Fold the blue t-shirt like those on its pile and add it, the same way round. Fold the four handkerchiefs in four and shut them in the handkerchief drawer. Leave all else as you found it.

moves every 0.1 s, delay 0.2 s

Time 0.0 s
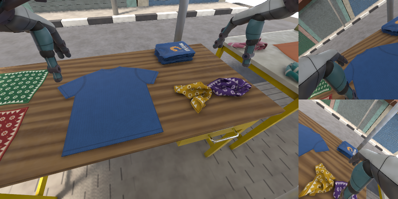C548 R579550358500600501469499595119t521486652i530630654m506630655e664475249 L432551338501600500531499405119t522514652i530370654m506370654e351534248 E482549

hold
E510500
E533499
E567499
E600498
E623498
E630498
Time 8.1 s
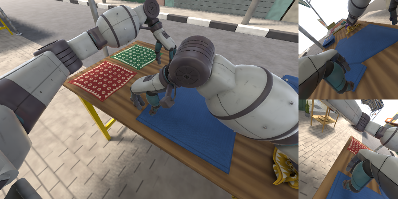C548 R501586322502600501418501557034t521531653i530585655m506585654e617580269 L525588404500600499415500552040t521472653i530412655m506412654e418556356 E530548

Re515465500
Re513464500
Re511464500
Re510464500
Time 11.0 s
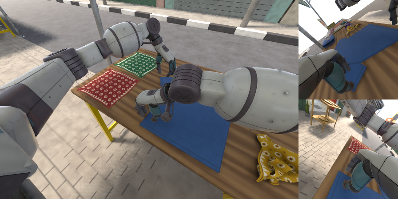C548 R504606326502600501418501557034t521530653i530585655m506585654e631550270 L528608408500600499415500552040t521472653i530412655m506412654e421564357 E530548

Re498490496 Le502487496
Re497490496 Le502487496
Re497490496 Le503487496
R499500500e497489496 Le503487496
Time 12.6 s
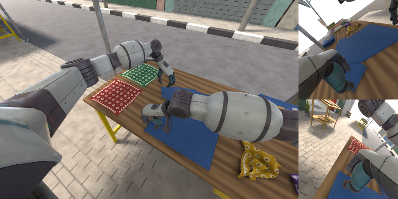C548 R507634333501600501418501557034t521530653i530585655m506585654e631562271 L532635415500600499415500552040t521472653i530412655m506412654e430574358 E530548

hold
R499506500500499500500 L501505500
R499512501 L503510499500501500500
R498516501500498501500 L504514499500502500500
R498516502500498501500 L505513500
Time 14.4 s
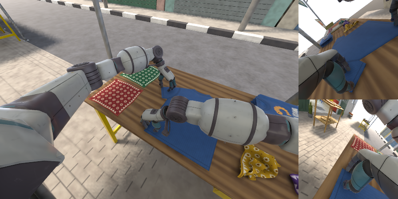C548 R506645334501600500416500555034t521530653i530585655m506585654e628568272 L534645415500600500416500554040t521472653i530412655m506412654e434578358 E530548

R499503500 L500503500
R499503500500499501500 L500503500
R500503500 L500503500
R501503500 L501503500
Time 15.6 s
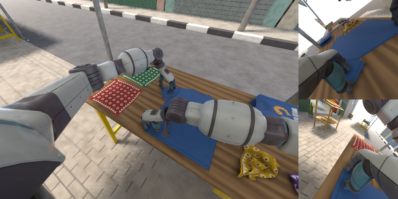C547 R506647334500600500416500554034t521530653i530585654m506585654e628570272 L534648415500600500416500554040t522472653i530412655m506412654e435579358 E530548

Rt500501501 L499504500500500500500
Lt499500500
hold
Rt500502500m500499500 L501504500t500498500i500503500m500503500
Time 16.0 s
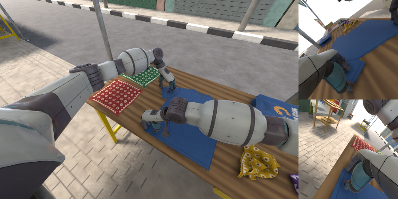C547 R506647334500600500416500554034t521530653i530585654m506585655e628570272 L534648415500600500416500555040t522472653i530412655m506412654e435579358 E530548

R502504500t500506498i500497499m500497499 L502504500t500494499i500504499m500501500
R503503499t501513497i500493499m500495499 L502504499t501485497i500509498m500504499
R503503499t501519495i500489498m500494498 L502504498t502476494i500514497m500507498
R502502499t502523493i500486496m500493497 L503503498t502476493i500515496m500508497
R502502498t502519494i500488496m500493498 L503502498t502483495i500512497m500507498
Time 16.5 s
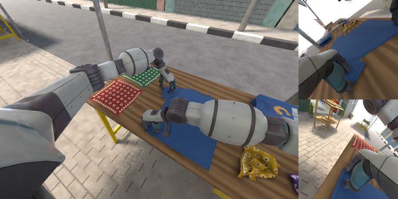C547 R507647334500600500416500554026t522536653i530582654m506582654e629569271 L535648415500600500416500555032t521467652i530416654m506414654e436579358 E530548

R503502498i500491498m500494499 L502502498t501490497i500508498m500505499
R503502498t501509497i500493498 L503502498i500506499m500504500
R503502498t501510497i500491498m500496500 L503502498t500493498i500507498m500504500
R503503498t501511496i500490497m500496499 L503503498t501491498i500508498m500504500
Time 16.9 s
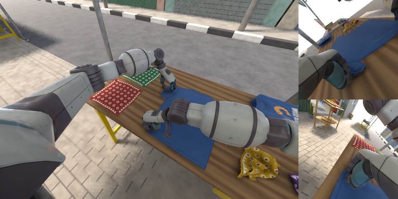C548 R508647333500600500416500554000t523553648i530573652m506574652e629570270 L536649413500600500416500555001t523447647i530429651m506423651e436580357 E530548

R503504499t501512496i499489497m500496499 L503504498t501490497i500509498m500504500
R503504499t501513495i499488496m500495499 L503504498t501489497m500504500
R503504499 L503504498t501488496i499511497m500504500
R503504499i500487496 Lt501487495m500504499
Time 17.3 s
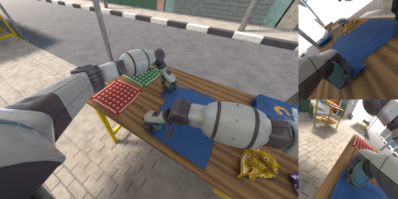C547 R509647333499600501416499554000t523554649i530572653m506572652e630570269 L537649413500600500416500555000t523447649i530430652m506428651e436580357 E530548

Rt502514495m501495499 L502504499t501486495i499512496m500503500
Lm500503500
Rt502515494i499486495 Lt502485494i500512495
Rt502516494m500495498 Lt502484494i500513495m500503499
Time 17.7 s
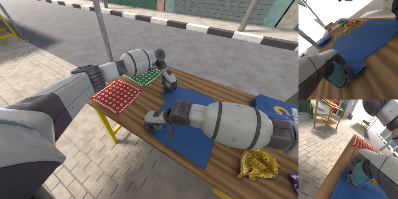C547 R509647332499600501416499554000t522553649i530572653m506570653e631570269 L538648412500600500416500555000t522447649i529431653m506432651e437580357 E530548

R501504500
L501504500
Ri500485495m500494498 Lt502484493i499514495
hold
Rt502516493 Lm500502500
Rt502517493i500484494 Li500514495
Lt503485494
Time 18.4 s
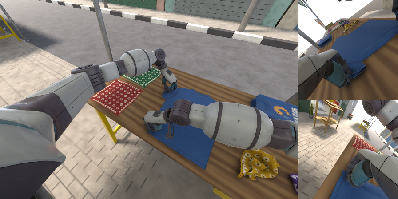C547 R509647332499600500416499554000t522553650i529572654m506569653e631570269 L538648412500600500416500555000t522445649i529432653m506434651e437580357 E530548

Lm501503499
R501504500m500494497 Lt503486495i499513495
Lm500504498
Lt503485494
R502503500 L501501500i499514494
R502500499499501499500t502518493 L504492497
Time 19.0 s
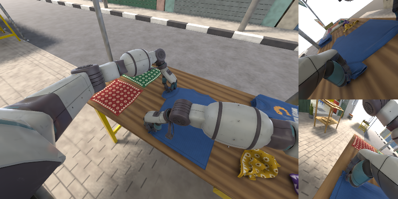C547 R509647332499600501416499554000t522553650i530571654m505569653e631570269 L538648412500600500416500555000t521443649i530433654m506434652e437580357 E530548

R503497498 L508482495i499515494
R504494498 L511475493501500500500
R504492497500500499500i499484494 L512474492
R504493497 L514476490t504485494
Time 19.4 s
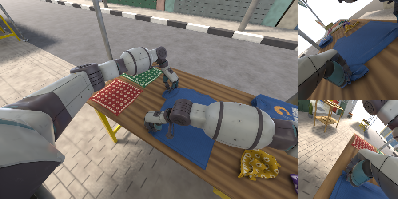C548 R510646331500600500416500555000t522554651i530571654m505569653e631569268 L540643410500600500416500555000t520443649i530432654m505434652e436579357 E530548

R505493497 L515479490
R506494497m501494498 L517481489e505491504
R506494497 L518482488m501505498
R506495495 L519483487t504484493
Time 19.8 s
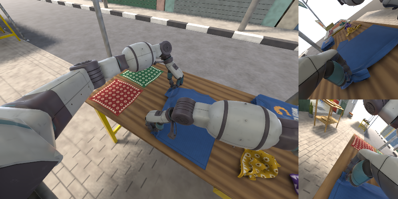C548 R512643330501600500416501555000t522554651i530571654m505568653e633567267 L546634407500600501416500555000t520443650i530432654m505434652e437576359 E530548

R506495495t502518492 L520485487
R507496495 L521487487
R507497496 L522491486
R507497496 L522494485
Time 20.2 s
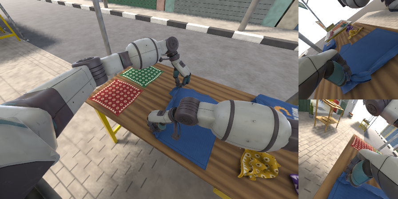C548 R515641328501600500416501555000t522554651i530571654m506568653e635565265 L554626402500600501416500555000t520443650i530432654m506434652e440573360 E530548

R507498495 L523496485e512498501
R508499495 L522498486
R507500495 L522501486
R507500496 L522504485
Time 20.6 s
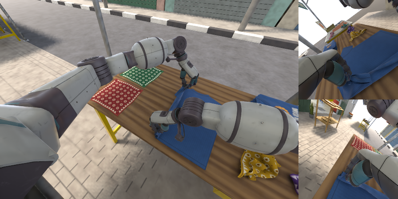C548 R518639326501600500416501555000t522554651i530571654m506568653e638564262 L564624395500600500416500555000t520443650i530432654m506434652e445573360 E530548

R507501496e505495494 L521507486
R507501496 L521509486
R506502496 L520511487
R506504495 L519514487
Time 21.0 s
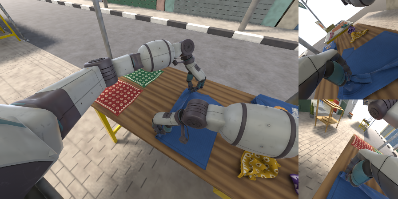C548 R521640325501600500416501555000t522554651i530571654m506568653e640563259 L573626390500600500416500555000t520443650i530432654m506434652e452574360 E530548

R506504496 L518516488
R505504497 L516518490e511506497
R505505497 L515520490
R504506497 L513520491
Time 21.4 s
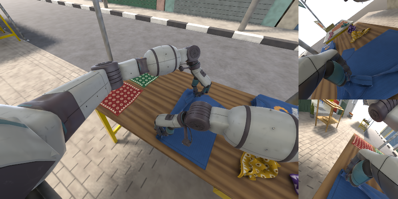C548 R523641323501600500416501555000t522554651i530571654m506568653e642563256 L581632384500600500416500555000t520443650i530432654m506434652e458577359 E530548

R504506497 L512522492
R503506498 L510523494
R503505498 L507521495
R501503499 L504511497
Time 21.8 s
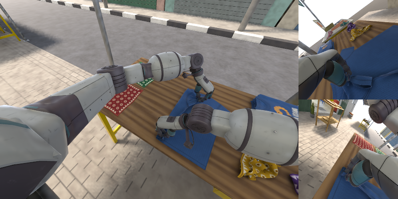C548 R525643322501600500416501555000t522554651i530571654m506568653e643564254 L586641381500600500416500555000t520443650i530432654m506434652e463581357 E530548

hold
hold
hold
L500501500
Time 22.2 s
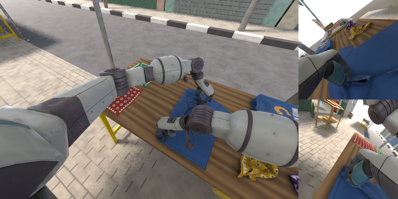C548 R525644322501600500416501555000t522554651i530571654m506568653e643565253 L588645380500600500416500555000t520443650i530432654m506435652e465583356 E530548

hold
L500501500
hold
hold
hold
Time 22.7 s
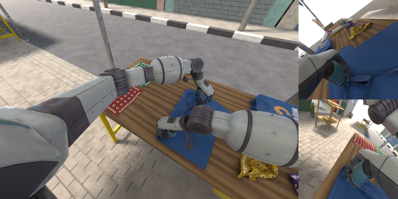C548 R525644322501600500416501555000t522554651i530571654m506568653e643565253 L588645380500600500416500555000t520443650i530432654m506434652e465583356 E530548

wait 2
R501500499 L502500499t504485493m500504498
R502500499500500501500t501511496i499488496m500497498 L503500498499499500500t503492497i500511496m500502500
R502499499t500496500i500499499m500504500 L504499497t502506501i500500499m500495501
R503499499t499491502i500501500m500504501 L504499498t501512503i500497500m500495502
R502499499t499486502i500505500m500508501 L504499498t501515504i500493501m500491502
R502499499t499489503i500504501m500504501 L504499497t501509503i500496501m500496501
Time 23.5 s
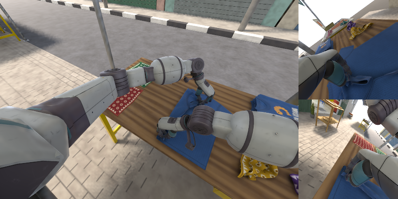C548 R526644321500600500416500555000t522553651i530571654m506569653e643565252 L588645379500600499416500554000t520444650i530432654m506434653e465584356 E530548

R502499498t500492501i500505501m500505500 L504499497t500507501i500495500m500495500
Rt500498500i500502500m500502500 L504499497t500502500i500499500m500499500
R502499499t501496500i500504500m500505500 L504499497t500504500i500496500m500496500
R502499499t500494500i500507500m500507500 L504499497t500507500i500494500m500494500
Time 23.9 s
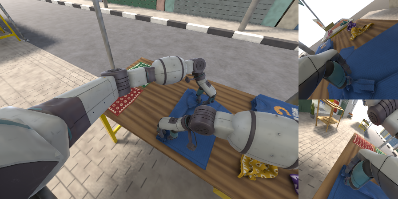C548 R527644321500600500416500555016t521540653i530576655m506575654e644564251 L590644378500600500416500554010t521457653i530427655m506427654e467584355 E530548

R501499499t500490500i500510500m500510500 L503499499t500510500i500491500m500490500
R500499499t500491500i500509500m500508500 L501499500t500511500i500489500m500489500
L500499500t500508500
R500498500m500502500 L500498500i500495500e499496502
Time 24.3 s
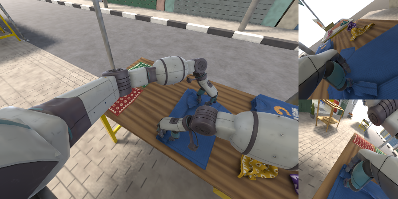C548 R527643320500600500416500555029t521534653i530583654m506583654e645564251 L592644377500600500416500554024t521464653i530420654m506420654e468584355 E530548

R501491499 L502490499e499493503
R504481498 L504480497m500499500e500490504
R509471494e509477492 L509471494e504487504
R513469492 L512470491
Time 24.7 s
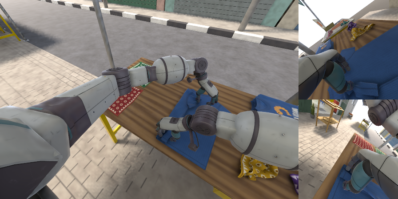C548 R527642320500600500416500555040t521528653i530588654m506588654e645563250 L592642377500600500416500554039t521472653i530412654m506412654e468582356 E530548

R510479494 L510479493
R504493497 L504493497
hold
R499500502
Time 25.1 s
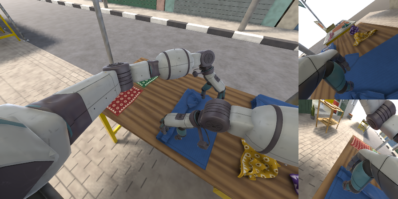C547 R532631318500600500416500555040t521528653i530588654m506588654e649555247 L596631375500600500416500554040t521472653i530412654m506412654e470577358 E530548

hold
hold
L500499499
L500499500
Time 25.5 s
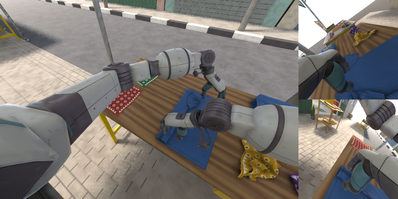C548 R532631317500600500416500555040t521528653i530588654m506588654e649555246 L596631374500600499416500554040t521472653i530412654m506412654e470577357 E530548

hold
hold
hold
hold
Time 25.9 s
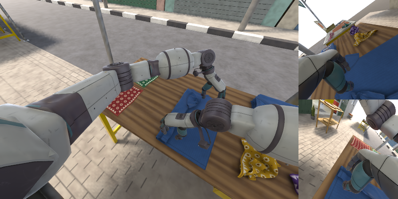C548 R532631318500600500416500555040t521528653i530588654m506588654e649555247 L596631374500600500416500554040t521472653i530412654m506412654e470577357 E530548

R515500489t500504500i500497500m500497500 L515500489t500499500
R530501477t500506500i500495500m500495500 L530501479t501495500i500502500m500501500
R540501471e521491451 L539501472t500498500i500501500e531499493
R540501470t500504500i500495500m500496500e518489451 L539500473501500500500t500498500i500501500e531497493
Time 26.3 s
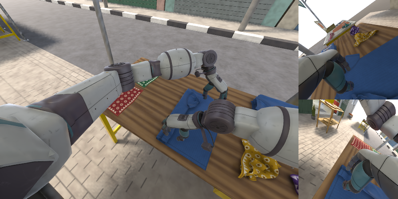C548 R536631314500600500416500555037t521529653i530587654m506587654e651554244 L600631372500600499416501554040t521472653i530412654m506412654e472577356 E530548

R538501472t500504499m500499500e516490451 L537499475t500501500i500501500m500502500e532498491
R536502473t500499500i500499500m500499500e513492450 L536501476e532500490
R536502473t500502500i500499500m500499500e511492450 L536501475m500501500e533499489
R537503473t500506499i500496499m500497499e508492450 L537503475e533499487
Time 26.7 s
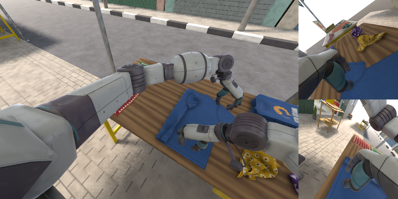C547 R551631303500600501416499555026t522535653i530581655m506583654e658551223 L615631361500600500416500554036t521469653i530413654m506413654e485577354 E530548

R535510476t500501500i500499500m501500500 L535509477501501499500
R531517481t500498500i500501500m500500501 L530517480
R518514490m500501501 L518515489
R507505498 L507506497
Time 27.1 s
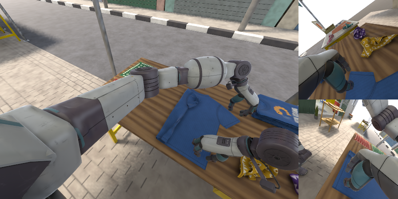C547 R566634292499600500416499555022t522538653i530579654m506581654e662548203 L630634352500600500416500555036t521470653i530414654m506414654e499577349 E530548

R499501501500499499500
hold
R499500499
hold
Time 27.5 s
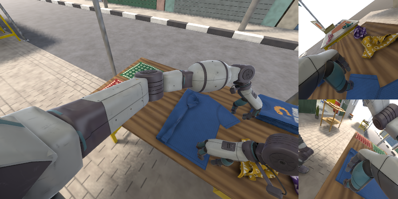C548 R569637291500600500416500554027t521534653i530581654m506582655e662549197 L634636350500600500416500555036t521470653i530414654m506414654e504578345 E530548

hold
hold
L500501501
hold
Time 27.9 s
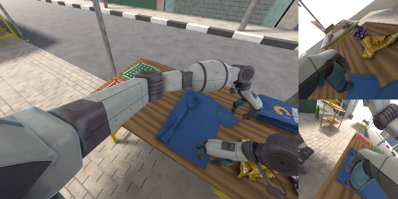C548 R569637291500600500416500554027t521534653i530581654m506582655e662549197 L633637350500600500416500555036t521470653i530414654m506414654e503579345 E530548

hold
hold
R500508500 L501508499t500498500i500501500m500501500
R499517501 L501517498m500500501
R499521500 L501522497499499501500t500493499i500504500m500502500
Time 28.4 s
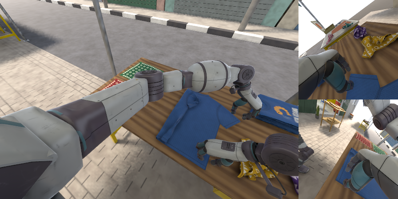C548 R569637291500600500416500554027t521534653i530581654m506582655e662549197 L634637350500600500416500555036t521470653i530414654m506414654e504579345 E530548

R499519501500501500500 L502519498t500499500i500502500m500502500
R499512500 L501512499t500496499i500503499
R499504500500500500500e500499503 L500505499t500502500i500500501
Li500499500m500501500
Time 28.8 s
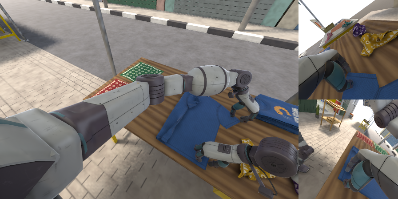C548 R569644291500600500416500555027t521534653i530581654m506582655e661553199 L634644349499600499416500554029t522465653i530417654m506415655e505582343 E530548

hold
hold
hold
R501501500 L500500500
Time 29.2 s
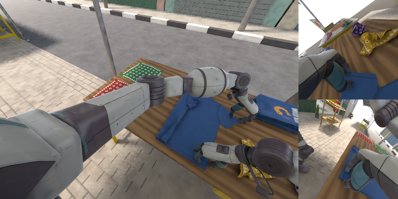C548 R569645291500600500416500555027t521534653i530581654m506582655e662553200 L634646349500600500416500554030t521467653i530417654m506417654e505583342 E530548

R500502500 L500502500
R500503500 L500503500
R500503500 L500504500
R500503500 L500504501
L500504500
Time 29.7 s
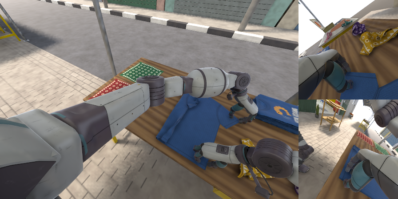C548 R569646291500600500416500555027t521534653i530581654m506582655e661553200 L634646349500600500416500554030t521467653i530416654m506417654e505583342 E530548

R500503500 L500503500501501500500
L500504500
L500504500
L500505500
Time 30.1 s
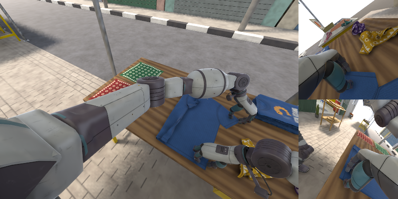C548 R569647291500600500416500555027t521534653i530581654m506581654e661554200 L634648349500600500416500555030t521467653i530416654m506417654e506584342 E530548

R501503500 Lt500498500
Lt500495500i500503500m500502500
Lt500494499
hold
Ri500500501 Lm500501500
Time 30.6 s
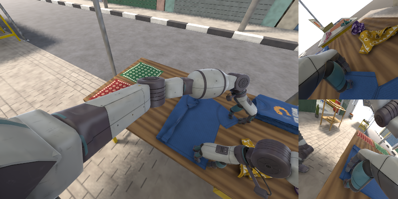C547 R569647291500600501416500555026t521534653i530581654m506581654e662554200 L634648349500600501416499555028t521466653i530418654m506418654e506584342 E530548

Rt500502500i500499500m500499500 L499505501t501497500i500502500m500502500
R500503500 L497504502t501492498i500505498m500503499
R499503501t500499500m500500501 L496504503500500500500t502485496i500510497m500505498
R498502502t500502500i500497500m500498500 L496504503t502479493i500515495m500507497
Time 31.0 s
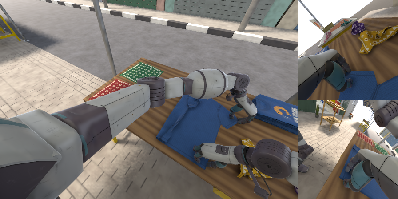C547 R569647291500600501416500555025t521535653i530580654m506581654e662554200 L634648349500600500416500555022t522462652i530419654m506420654e506584342 E530548

R498502502t500504500m500496500 L497503503t502483494m500506498
R498502501i500497501m500497501 L497503503t501489496i500507498m500505499
R498502501t500504500i500497500m500497501 L496502503t501490497i499507498m500503500
R498503501t500504500i500496500m500496501 L496503503t501490497i499508498m500503500
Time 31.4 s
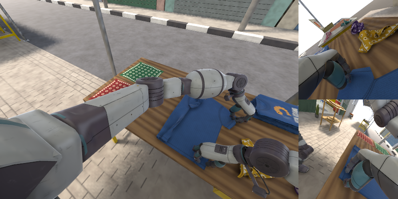C548 R568647292500600500416500555020t521537653i530577654m506577654e661554201 L633649350500600501416500555000t523448648i530429651m506427651e504585342 E530548

R498503502t500504500i500496500m500496500 L496504503t501489496i499510497m500503500
R498503502t500504500i500496500m500496500 L496504503t501488496i500512497m500503500
Rt500505500i500496500m500496500 L496504503m500503500
R498503501t500505500i500496500m500496501 L496505503
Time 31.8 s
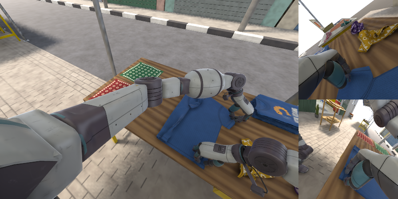C547 R567647292500600500416500555011t522541653i530572654m506572654e661554202 L632649351500600500416500555000t522446649i529428652m506431651e503585343 E530548

Rt500506500i500496501m500496501 L496505503t502486495i499514496m500503500
R499504501t500507499i500496500m500496500 L496505503m500503499
R500503501t500507499i500495500m500495500 Li499515495m500504499
Rt500507499i500494499m500495500 L498505502t502485494i500516495
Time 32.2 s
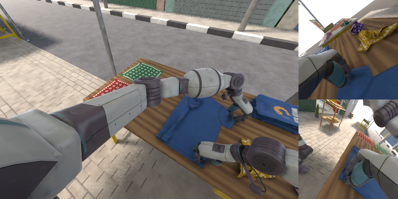C547 R566647293500600500416500555002t521544654i530567655m506566654e661555203 L630648351501600500416500555000t522446649i530428653m506433652e502585344 E530548

L499504502t502484494
Rt501512496i500492497m500497498 Lm501504499
Rt502523492i499485494m500494496 Lt502483493i500516494
Rt503532487i498480491m501491495 Lt502482493i499517494m501504499
